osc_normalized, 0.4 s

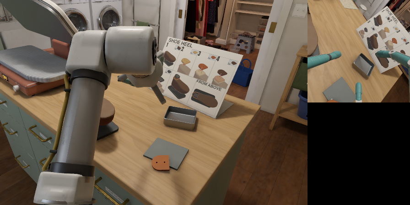R 511 -346 265, 71 40 -58, 56 -82 11, 91, tips 0 -52 200, 46 26 200, -45 26 200. Base. Camera 44 -702 543, 69 51 -51, 61 -79 4

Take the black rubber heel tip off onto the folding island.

[0.064, 0.309, -0.017, -0.123, 0.188, 0.012, 0.32, 0.000, 0.102, -0.012, -0.115, -0.063, -0.019, 0.116, -0.065, -0.019, 0.000, 0.000, 0.000]
